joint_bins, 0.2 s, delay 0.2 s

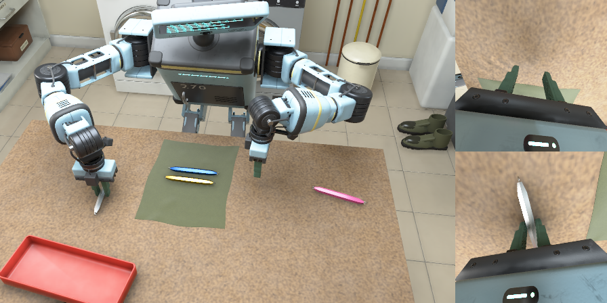R joints 133 40 -97 85 96 -89 42, 597 -245 16, 0 0 -100, -5 100 0, 19. L joints 130 47 -81 110 98 -101 -32, 491 217 78, 0 0 -100, 99 -11 0, 50. Torso joints 279. Base. Camera 1358 225 995, -70 -8 -70, -12 99 1

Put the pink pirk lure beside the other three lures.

128 128 128 128 128 128 128 19 125 150 131 118 124 126 90 115 128 128 128 128
